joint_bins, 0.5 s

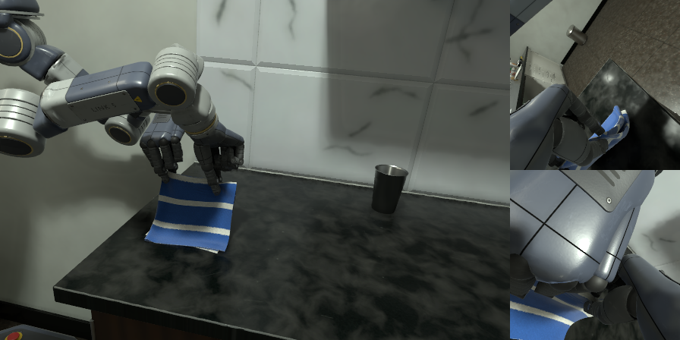R joints -38 70 45 51 -10 -89 -80, 618 76 943, 20 -3 -98, 12 99 -1, 0, tips 15 37 126, 19 52 126, 6 45 63, -11 43 56, -22 42 51. L joints 24 54 -42 85 70 -96 -61, 513 70 943, 20 -4 -98, 11 99 -1, 2, tips 14 -26 124, 18 -42 122, 6 -44 68, -10 -41 60, -21 -40 54. Torso joints 542. Camera 795 -523 1219, -17 92 -36, 98 21 7

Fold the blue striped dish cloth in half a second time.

128 125 124 69 130 188 140 0 128 128 128 128 128 128 128 128 128 128 128 128 128 128 128 158 102 124 113 120 131 75 0 128 128 128 128 128 128 128 128 128 128 128 128 128 128 128 128
